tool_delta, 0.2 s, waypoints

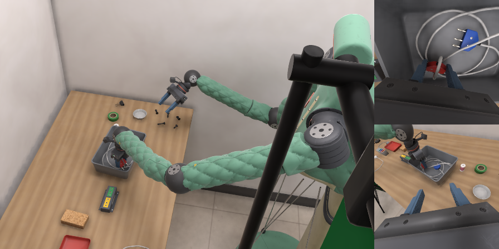R -14 1453 1579, -66 61 -43, -55 0 84, 64. L -217 1636 1344, -6 100 4, 53 0 85, 45. Camera 1675, 5 71 71, 100 -7 0

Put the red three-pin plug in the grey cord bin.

R500500500 L500501500500500500519
